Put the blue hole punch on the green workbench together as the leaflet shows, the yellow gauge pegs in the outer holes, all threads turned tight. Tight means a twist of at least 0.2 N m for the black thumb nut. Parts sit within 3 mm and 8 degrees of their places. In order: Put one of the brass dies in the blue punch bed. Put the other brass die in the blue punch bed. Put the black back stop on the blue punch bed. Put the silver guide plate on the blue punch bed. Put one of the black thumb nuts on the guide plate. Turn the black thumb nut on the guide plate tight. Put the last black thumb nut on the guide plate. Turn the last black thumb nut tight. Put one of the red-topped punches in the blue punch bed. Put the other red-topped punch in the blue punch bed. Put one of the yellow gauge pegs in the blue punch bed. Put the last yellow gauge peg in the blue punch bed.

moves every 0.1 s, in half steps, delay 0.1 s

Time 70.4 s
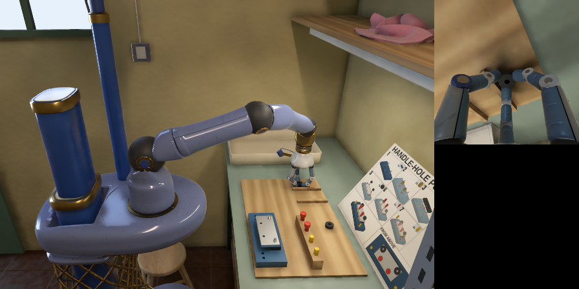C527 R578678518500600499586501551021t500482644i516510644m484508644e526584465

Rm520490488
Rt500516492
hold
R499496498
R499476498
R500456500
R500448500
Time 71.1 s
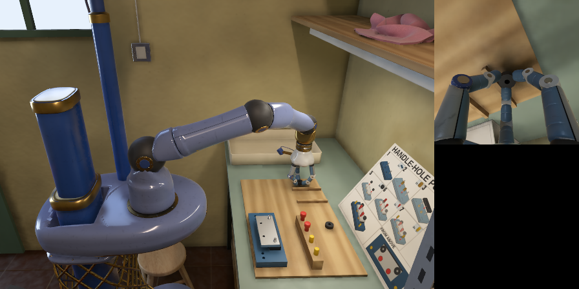C527 R578674518500600499586500551020t500482644i516510644m484508644e525583465

R500454500
R498472501
hold
hold
hold
Ri479487487m521491488
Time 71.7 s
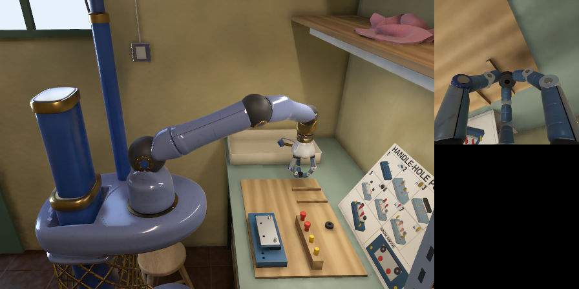C527 R578667518500600499586501551020t500482644i516510644m484508644e524578464

hold
R499500498
hold
hold
hold
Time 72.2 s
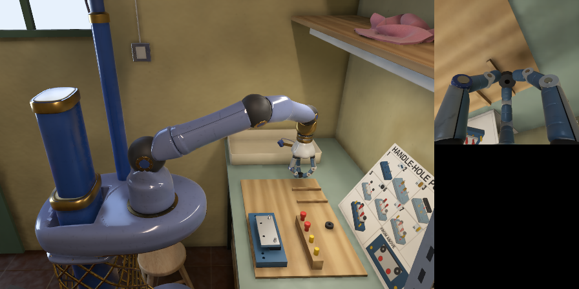C527 R578667518500600499586501551020t500482644i517509644m485509644e524578464

R496490497494488483500
R491480495488474466500
R482470486483462455500
R476466474480454450500
R464464453481444451500e421390489
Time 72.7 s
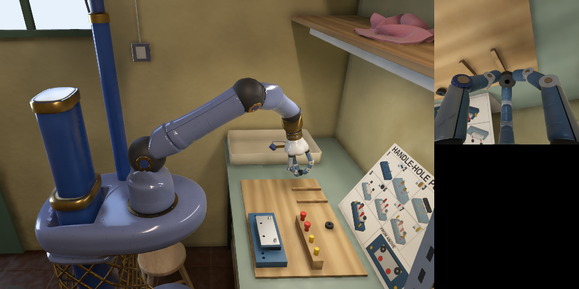C527 R577662516527596492570485570020t500482644i517509644m485509644e518566463

R453464434481436456500e410394479
R443466412482432467500
R434472399482432480500
R430480390480436494500
R430488390478438504500
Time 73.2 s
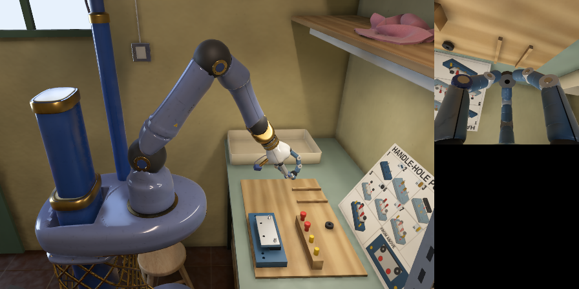C527 R563653494557582506511484598020t500482644i517509644m485509644e494540455

R434494390474438510500
R438500392472436516500i478488486
R446508406470432521500e459482526
R456514421470432525500e491496513
R465522430465430530500e516506510
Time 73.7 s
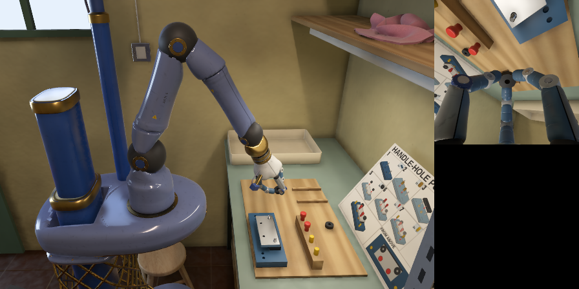C527 R545652467538591516453504588020t500482644i517509644m485509644e473529451

R475522448465426528500e533512513
R486524467463424529500
R495526480463424529500
R503528492469438524500
R504530500481458516500
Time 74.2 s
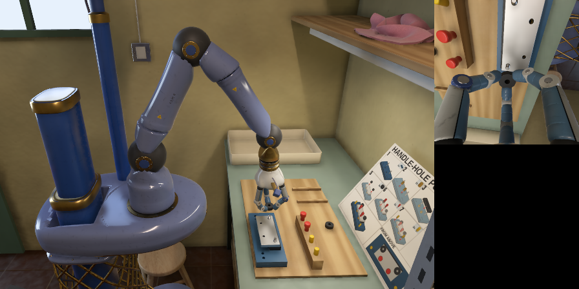C527 R538658456505600500407505536020t500482644i517509644m485509644e481532455

R505524502490478507500
R504512503495492503500
hold
Rm520491489
hold
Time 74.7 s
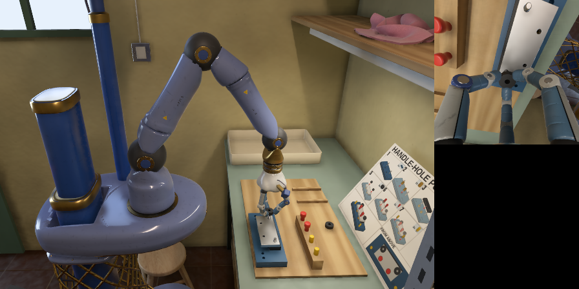C527 R538662456500600493402501522020t500482644i517509644m485509644e488536458

hold
R503502501502500499500
R503506501
R502510499
R500510500e510506489
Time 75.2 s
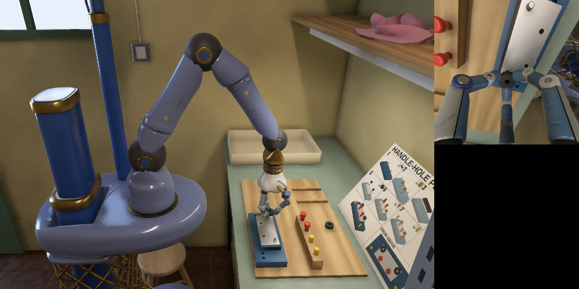C527 R539663456500600494402501522020t500482644i516510644m485509644e488536458

R500510500e507506488
R500510500e507506497
Re504502500
hold
hold
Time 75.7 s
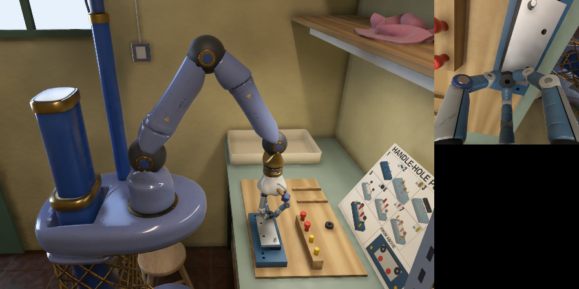C527 R539665456500600494402501522020t500482644i517510644m485509644e490537456

hold
Rt500508497i488494494m511496495
Rt500501500i499500500m501500500
Rt500499500i501500500m499500500
R500502500t500499500i501500500m499501500
R500502500501500502500t500498500i501501500m498501500
Rt500497500i501501500m498501500
Rt500493500i505503500m494503501
Rt500493501i506504501m494503501
Ri505503501m494503501
